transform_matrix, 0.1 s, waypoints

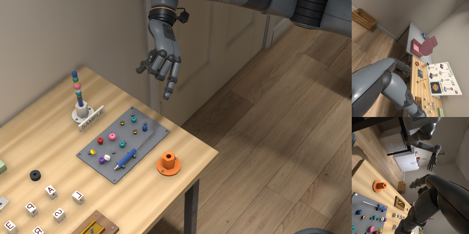R 631 36 185, 22 64 -74, -83 52 20, 71, tips 17 -13 122, 29 105 124, 6 44 75, -13 40 67. L 244 505 343, 95 -18 -27, -7 -92 39, 96, tips 17 13 122, 29 -106 124, 6 -107 125, -18 -107 121. Base. Camera 180 768 1099, 30 -56 -77, -88 -47 0
right matrix: -0.516 -0.827 0.222 0.631 -0.564 0.523 0.639 0.036 -0.645 0.205 -0.737 0.185; gripper: 0.071; thumb: 0.017 -0.013 0.122; index: 0.029 0.105 0.124; middle: 0.006 0.044 0.075; ring: -0.013 0.040 0.067
left matrix: 0.315 -0.068 0.947 0.244 0.349 -0.919 -0.182 0.505 0.882 0.388 -0.266 0.343; gripper: 0.096; thumb: 0.017 0.013 0.122; index: 0.029 -0.106 0.124; middle: 0.006 -0.107 0.125; ring: -0.018 -0.107 0.121
base: 0.000 0.000 0.000

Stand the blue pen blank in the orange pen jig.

right matrix: -0.516 -0.827 0.223 0.630 -0.564 0.523 0.639 0.036 -0.645 0.203 -0.737 0.186; index: 0.029 0.106 0.124
left matrix: 0.314 -0.068 0.947 0.244 0.349 -0.919 -0.182 0.505 0.883 0.388 -0.265 0.343
base: 0.019 0.001 0.137
